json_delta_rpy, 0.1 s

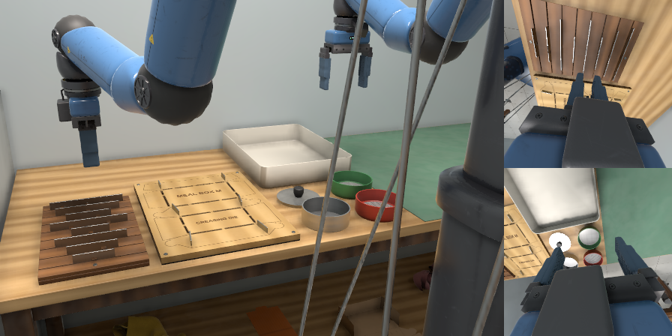R 612 -211 233, 0 0 -100, 0 -100 0, 94. L 511 381 138, 0 -1 -100, 100 0 0, 18. Base. Camera -406 377 446, 88 -31 -35, -33 -94 1

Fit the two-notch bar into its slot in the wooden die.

{"right": {"position": {"x": 0.2, "y": 0.0, "z": -9.3}}, "left": {"position": {"x": -0.2, "y": -0.1, "z": -9.2}}}
